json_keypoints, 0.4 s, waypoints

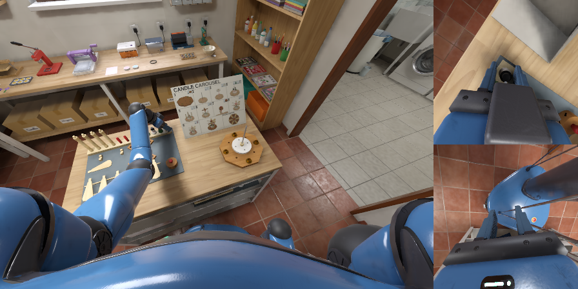R 83 -216 697, -34 1 -94, -58 79 22, 40. L 702 327 828, 33 -32 -89, -68 -73 0, 39. Base. Camera 103 2 1498, 58 2 -82, 3 -100 0
{"right": {"points": [124.2, -216.7, 809.6, 100.8, -239.4, 690.2, 66.0, -192.3, 703.2]}, "left": {"points": [662.3, 364.8, 934.9, 682.2, 305.6, 828.3, 722.1, 348.4, 828.0]}, "base": [0.0, 0.0, 0.000]}

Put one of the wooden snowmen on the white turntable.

{"right": {"points": [124.1, -216.5, 810.4, 100.5, -239.5, 691.2, 66.2, -192.1, 703.9]}, "left": {"points": [661.4, 363.4, 931.9, 694.8, 319.7, 824.7, 708.4, 334.4, 824.9]}, "base": [0.2, -0.2, 0.000]}
